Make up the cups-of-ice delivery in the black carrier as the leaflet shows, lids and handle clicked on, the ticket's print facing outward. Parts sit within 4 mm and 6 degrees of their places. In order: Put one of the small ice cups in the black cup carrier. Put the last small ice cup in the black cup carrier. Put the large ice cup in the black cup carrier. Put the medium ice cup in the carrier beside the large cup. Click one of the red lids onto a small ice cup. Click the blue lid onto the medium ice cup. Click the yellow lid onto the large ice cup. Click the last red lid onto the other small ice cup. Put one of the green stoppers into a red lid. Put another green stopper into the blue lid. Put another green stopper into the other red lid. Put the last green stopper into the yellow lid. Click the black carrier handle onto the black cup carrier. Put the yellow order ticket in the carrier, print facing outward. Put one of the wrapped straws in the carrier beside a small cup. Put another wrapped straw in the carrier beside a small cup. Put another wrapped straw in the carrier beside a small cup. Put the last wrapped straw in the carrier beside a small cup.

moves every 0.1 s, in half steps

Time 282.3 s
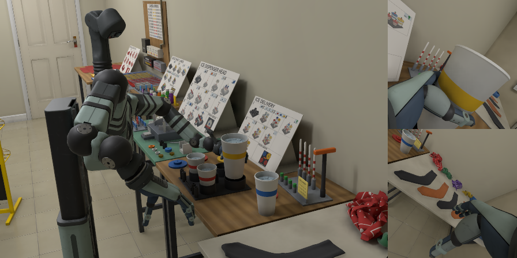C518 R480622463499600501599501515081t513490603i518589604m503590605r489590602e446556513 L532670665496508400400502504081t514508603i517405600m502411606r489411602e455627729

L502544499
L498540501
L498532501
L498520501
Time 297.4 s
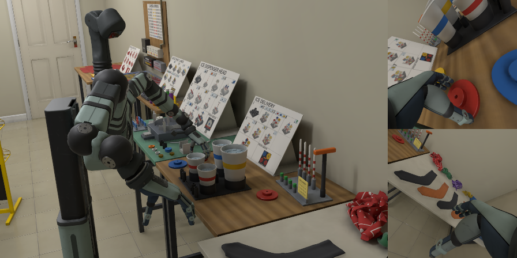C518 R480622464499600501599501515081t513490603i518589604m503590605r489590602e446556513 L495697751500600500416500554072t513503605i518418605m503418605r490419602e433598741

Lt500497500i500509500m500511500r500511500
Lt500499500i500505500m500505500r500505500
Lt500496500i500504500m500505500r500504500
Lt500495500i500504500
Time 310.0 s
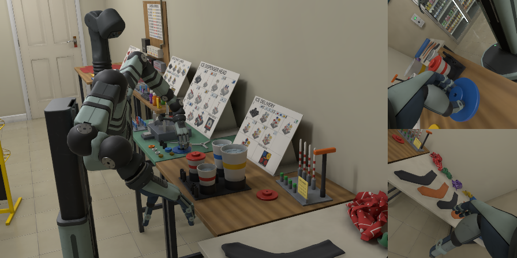C518 R480622463499600501599501515081t513490603i518589604m503590605r489590602e446556513 L475677731500600501471499596029t513480604i518439605m503438605r490444602e430574734

L546416468
L555426463
L565438456
L573450450
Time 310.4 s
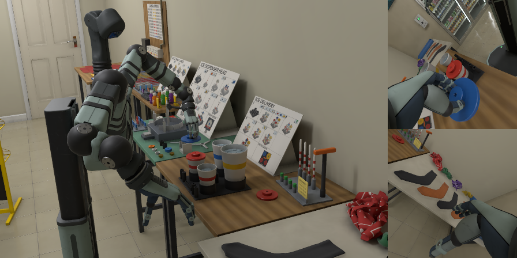C518 R480622463499600501599501515081t513490603i518589604m503590605r489590602e446556513 L489660721500600501471499596029t513480604i518439605m503438605r490444602e432566729

L578462447
L580470446
L582472445
L579472444
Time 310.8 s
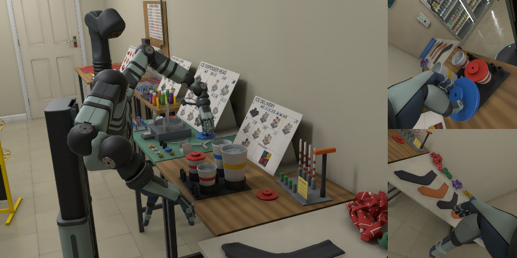C518 R480622463499600501599501515081t513490603i518589604m503590605r489590602e446556513 L507653709499600501471499596029t513480604i518439605m503438605r490444602e441565725

L576478446
L568484452
L550498466
L530510480
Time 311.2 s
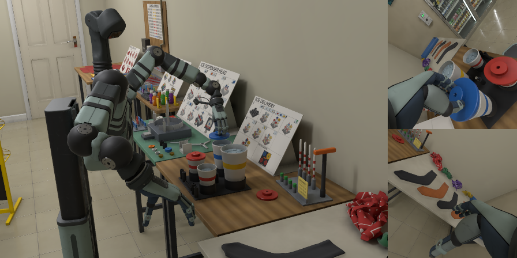C518 R480623463499600501599501515081t513490603i518589604m503590605r489590602e446556513 L520651700499600500471499596029t513480604i518439605m503438605r490444602e452567720

L513512491
L504506498
L500502500
hold
hold
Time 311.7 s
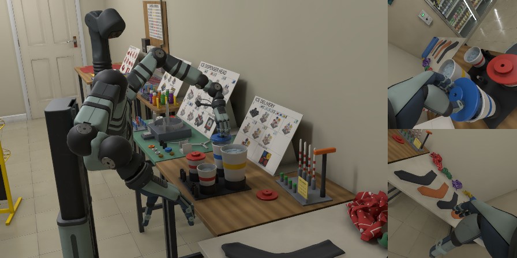C518 R480622463499600501599501515081t513490603i518589604m503590605r489590602e446556513 L521653699500600500471500596029t513480604i518439605m503438605r490444602e454569720

hold
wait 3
L496498504
hold
L496500502
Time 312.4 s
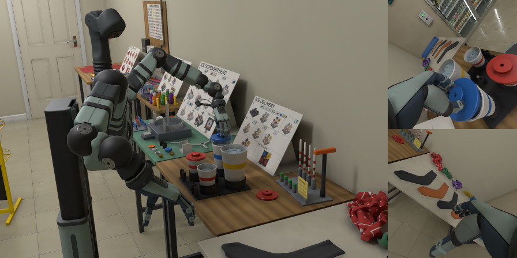C518 R480622463499600501599501515081t513490603i518589604m503590605r489590602e446556513 L521653699500600500471500596029t513480604i518439605m503438605r490444602e454569720

hold
hold
L498514501497500499500
L499528503
L499532503498500501500
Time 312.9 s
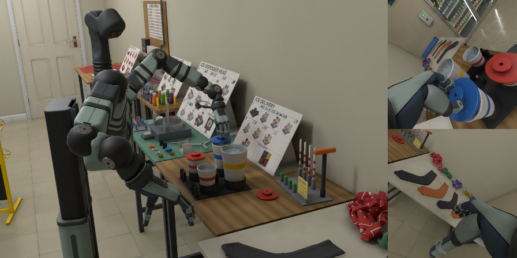C518 R480622463499600501599501515081t513490603i518589604m503590605r489590602e446556513 L521656699500600499471501596030t513480604i518438605m503438605r490444602e455571721

L499526503
L498522501
L496522502
L496522502
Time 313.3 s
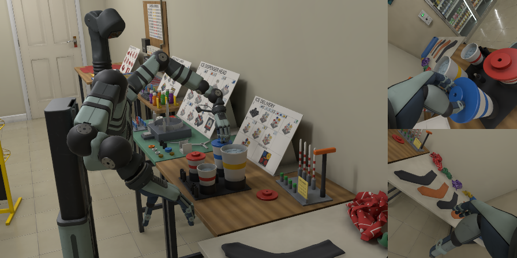C518 R480622463499600501599501515081t513490603i518589604m503590605r489590602e446556513 L522660699500600499471501596030t513481604i518438606m503438605r490444602e457573721

L497526504
hold
L497522504
L496512504
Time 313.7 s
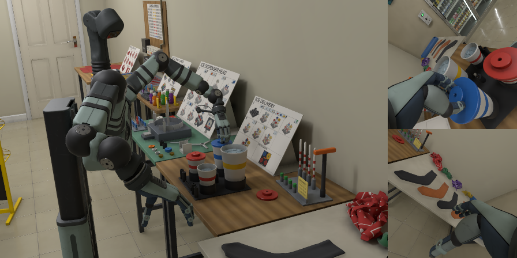C518 R480623463499600501599500515081t513490603i518589604m503590605r489590602e446556513 L522660699500600499471501596031t513482604i518439605m503438605r490444602e457574721

L496500504
L496498502
hold
hold
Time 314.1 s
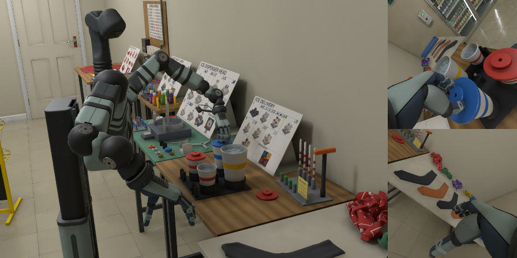C518 R480622463499600501599501515081t513490603i518589604m503590605r489590602e446556513 L522660699499600499471501596031t513482604i518439605m503438605r490444602e457573721

hold
L496498502t502477493i499514496m501508498
Lt501492498i500505499m500503499
Lt500501500i500499500m500499500
Lr500499500
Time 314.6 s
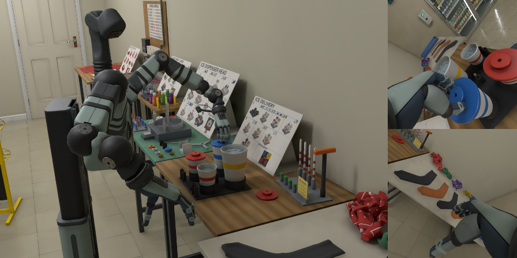C518 R480622463499600501599501515081t513490603i518589604m503590605r489590602e446556513 L521660699499600499471501596034t513484604i518437605m502437605r490444602e457573721

Lr500498500
L499494503t500500499i500499500m500499500
L500472509499498498500t500502500i500497500m500497500r500496500
L501450520499494498500t500507500i500493500m500493500r500492500
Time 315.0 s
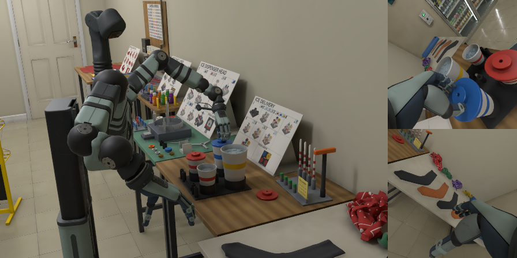C518 R480622463499600501599501515081t513490603i518589604m503590605r489590602e446556513 L522656700500600499470501595038t512485604i518435606m502435606r490441603e456572721

L506456546500486500500t500510501i500491500m501491500r500486500
L514476576500480500500t500511501i500490500m501490500r500485500
L518502594500478500500t500510501i499490500m501490500r500486499
L519522600500478500500t500510500i499490500m500489500r500488499
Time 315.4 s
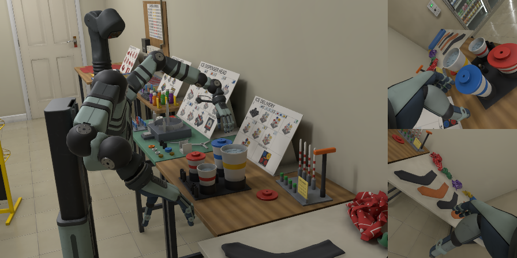C518 R480622463499600501599501515081t513490603i518589604m503590605r489590602e446556513 L525653716500600499457501590063t512498605i518422606m503422606r490424602e453573724

L518534598500478500500t500510500i499492500m500489500r500489500
L517542595500478500500t500508499i500493499r500492500
L516556584502476499500m500497499
L514570571502476499500i500498500
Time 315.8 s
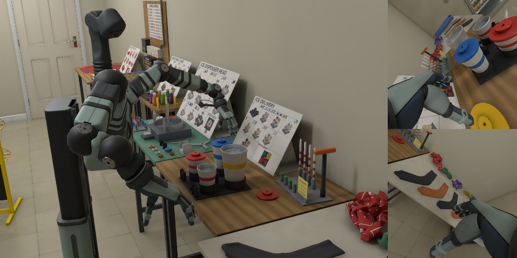C518 R480622463499600501599501515081t513490603i518589604m503590605r489590602e446556513 L529663735500600499442501581080t512507604i517414605m503414605r490414602e456586728

L511584557502476499500r500499500
L506592544502478499500
L504588534502480499500
L505578527502482499500
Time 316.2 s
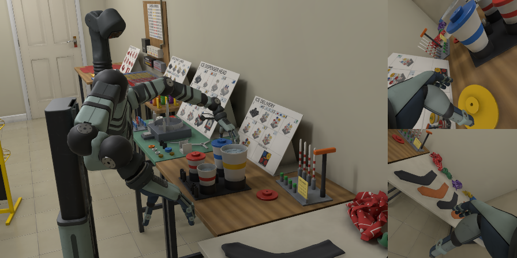C518 R480622464499600501599501515081t513490603i518589604m503590605r489590602e445556513 L531682744500600499430500571081t512507604i517414605m503414605r489413602e459603729

L502556517500488500500
L500536509500492500500
L500516504
L499506503501498497500
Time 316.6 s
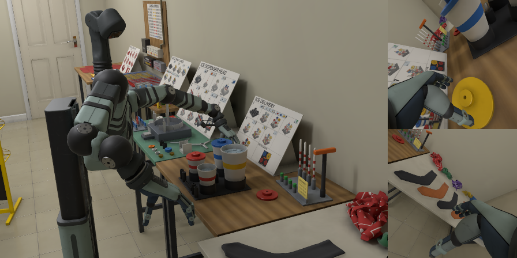C518 R480622463499600501599501515081t513490603i518589604m503590605r489590602e445556513 L532689746500600499426500568081t512507604i517414605m503414605r489413602e460612728

hold
L497500499
hold
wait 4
L499498498
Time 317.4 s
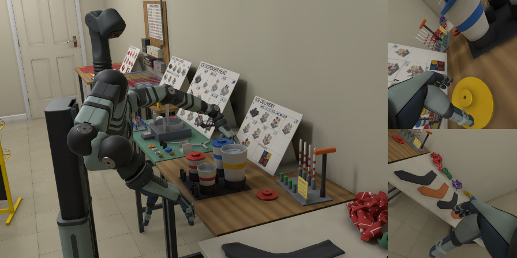C518 R480622463499600501599501515081t513490603i518589604m503590605r489590602e446556513 L532689746501600500426501567081t512507604i517414605m503414605r489413602e460612729

hold
hold
L497498499
hold
L497508499t500495500i500503500m500504500r500503500
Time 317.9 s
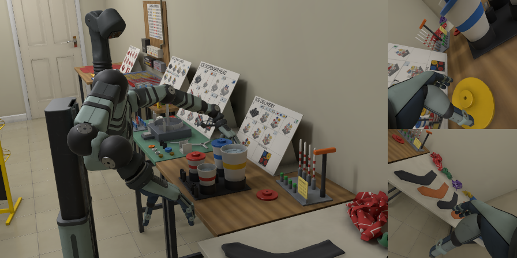C518 R480622463499600501599501515081t513490603i518589604m503590605r489590602e446556513 L532689746501600500426501567081t512507604i517414605m503414605r489413602e460612728

L496524497501500502500t500491500i500506500m500508500r500507500
L498536496t500489500i500509500m500511500r500510500
L499534498t500489500i500510500m500511500r500511500
L497526499t500489500i500510500m500511500r500511500
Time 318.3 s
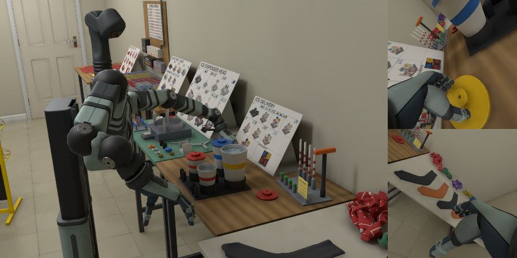C518 R480622463499600501599501515081t513490603i518589604m503590605r489590602e446556513 L532696745500600500426500567060t512496604i517423605m503425605r490423602e462618727

L497514499t500489500i500511500m500511500r500511500
L497506499t500488500i500511500m500511500r500511500
Lt500489500i500511500m500511500r500511500
Lt501500500i500503500m500501500r500506500
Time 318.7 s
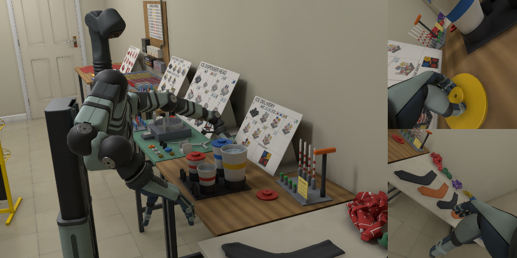C518 R480622463499600501599501515081t513490603i518589604m503590605r489590602e446556513 L532698745500600500426500567035t512484605i517437606m503437605r490437602e462621726

Lt501491498i500504499m500502499
Lt502478494i500509497m500504498
Lt502475493i500512497m500506498
Lt501483496i500509498
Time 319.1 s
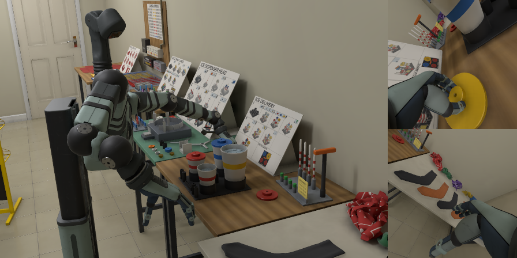C518 R480622463499600501599501515081t513490603i518589604m503590605r489590602e446556513 L532698745500600500426500567032t513481604i518437605m503436605r490440602e462621726

Lt501482495i500513497m501510498r500503500
hold
Lt501481495i499514497r500503500
hold
L498482496
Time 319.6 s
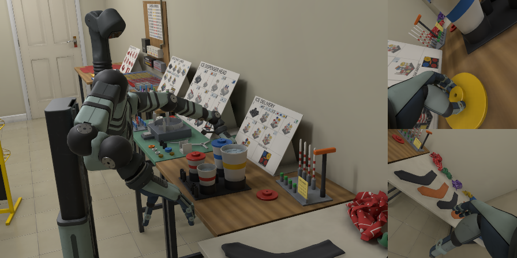C518 R480622463499600501599501515081t513490603i518589604m503590605r489590602e446556513 L532698745500600500426500567032t513482604i518438605m503437605r490443602e462621726

L498454487
L499424476
L497406468t501478494
L494398462e474398511
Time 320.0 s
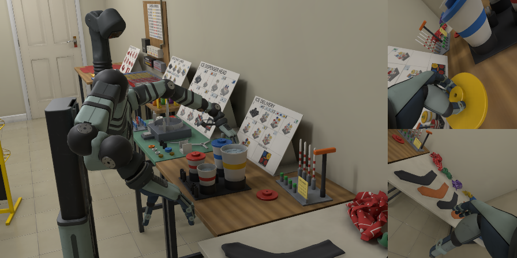C518 R480622464499600501599501515081t513490603i518589604m503590605r489590602e445556513 L532684741500600500426500567032t513482604i518438605m503437605r490443602e460603729

L495396460t501475492i500515497m500510497
L498398456t502472491i500517496m500511497
L499402449t502471490
L501408439498500501500
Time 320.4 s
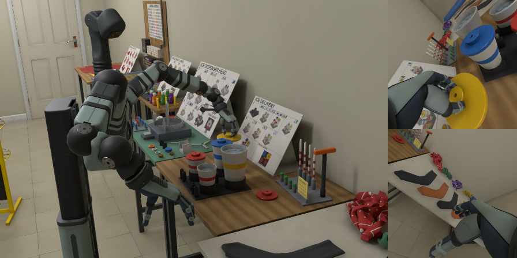C518 R480622463499600501599501515081t513490603i518589604m503590605r489590602e445556513 L532663732500600500426500567031t512481604i518438605m503437605r490443602e453584729

L501416430
L498424420
L499434413
L500442408
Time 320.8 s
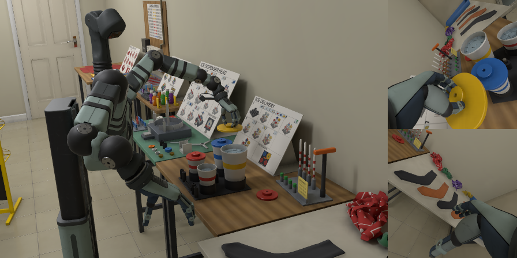C518 R480622463499600501599501515081t513490603i518589604m503590605r489590602e446556513 L532647715500600500426500567031t511481604i519438605m503437605r490443602e449571725

L500450403
L499456402t504475492i498516496
L499460400t504473491i498517496
L498474398t504475492i499516496e511478474
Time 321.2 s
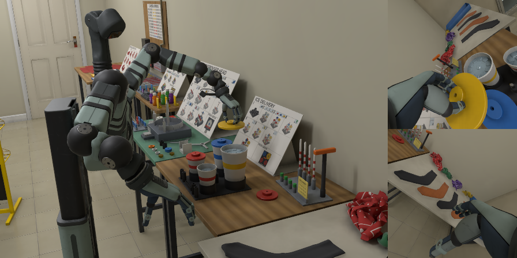C518 R480622463499600501599501515081t513490603i518589604m503590605r489590602e446556513 L532637694500600500426500567031t512481604i517438605m503437605r490443602e449563719

L499496395t502480494i500513497m501509497
L500520403
L500542415
L499546436m501508498
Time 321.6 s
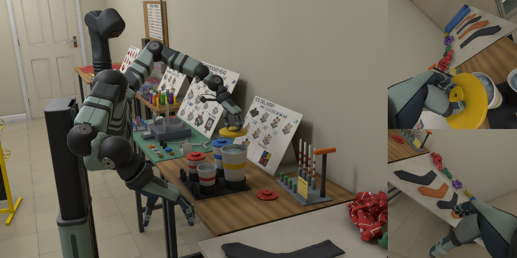C518 R480623463499600501599501515081t513490603i518589604m503590605r489590602e446556513 L533641673499600500426499567032t513482604i518438605m503438605r490443602e455561713

L497536459
L496520479
L497510490
L498504496
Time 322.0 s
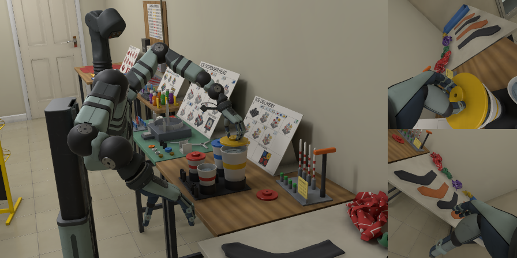C518 R480622463499600501599501515081t513490603i518589604m503590605r489590602e446555513 L533646667499600500426500567032t513482604i518438605m504437605r490443602e459563710

L497500499
hold
hold
hold
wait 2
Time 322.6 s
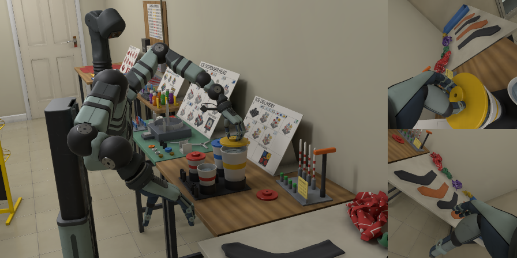C518 R480622463499600501599501515081t513490603i518589604m503590605r489590602e446555513 L533646666499600500426500567032t513482604i518438605m504437605r490443602e459563710

hold
L498498505
hold
hold
hold
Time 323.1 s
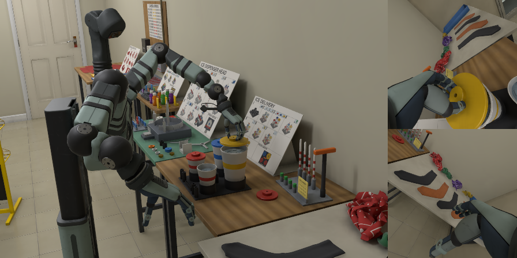C518 R480622463499600501599501515081t513490603i518589604m503590605r489590602e446555513 L533646667499600500426500567032t513482604i518438605m504437605r490443602e459563710

L497514504501500497500
L497528504503500496500
L497534504
L497530504501500497500
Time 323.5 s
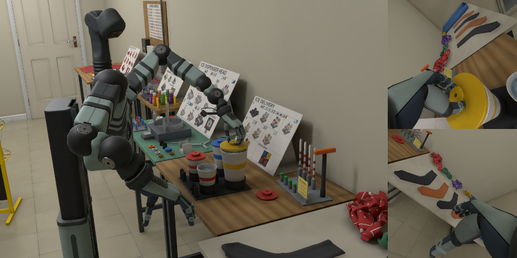C518 R480622463499600501599501515081t513490603i518589604m503590605r489590602e446555513 L533652667501600501426500567032t513482604i518438605m504437605r490443602e461565710

L497524504
L497522504
L496520502
L496520502
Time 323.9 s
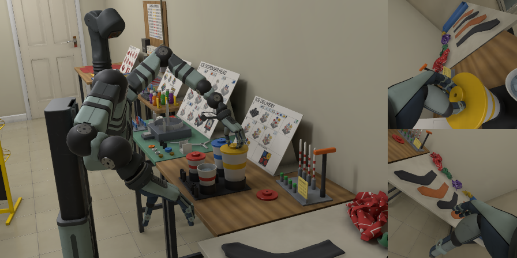C518 R480622463499600501599501515081t513490603i518589604m503590605r489590602e446555513 L533655667503600501426501567032t513482604i518438605m504437605r490443602e462567711

L497522504t501477493i499514497m500510497
L498524505t502474492i499515497
L498524505t503470490i499517496
L498522505
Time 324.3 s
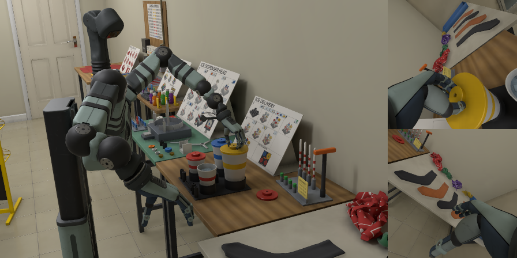C518 R480622463499600501599500515081t513490603i518589604m503590605r489590602e446555513 L533656667503600501426501567031t513482604i518439605m503438605r490443602e463567711

L496510506
L498500505
L498498505
hold
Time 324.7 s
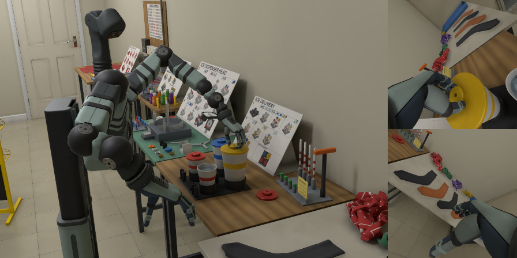C518 R480623463499600501599501515081t513490603i518589604m503590605r489590602e446556513 L533655667502600501426500567031t513481604i518438605m503438605r490443602e462567710

hold
hold
Lt502478493i499514497m500508498
L499498503t500492498i500505499m500503499
Lt500501500i500499500m501500500
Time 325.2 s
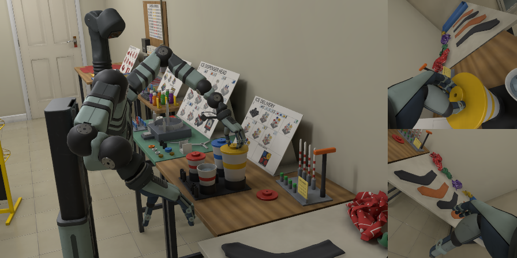C518 R480622463499600501599501515081t513490603i518589604m503590605r489590602e446555513 L533655667502600501426501567032t513482604i518438605m503437605r490443602e462567711

Lm500499500r500499500
L496498502i500499500r500498500
L496494502t500501500m500499500
L496480502t500502500i500497500m500497500r500496500
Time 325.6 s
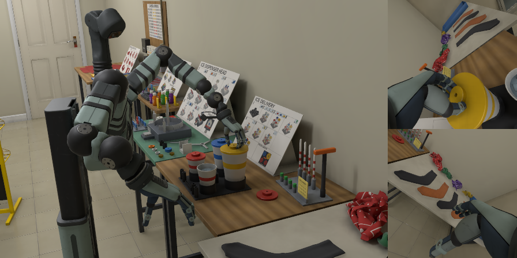C518 R480622463499600501599501515081t513490603i518589604m503590605r489590602e446555513 L533655667502600501426501567036t513484604i518435606m503435605r490441602e462566711

L498464501t500508500i500494500m500493500r500491500
L498460501t500510500i499490500m500491500r500488500
L496468502i499494500m500494500r500489500e488492504
L496478502i500498500m500498500
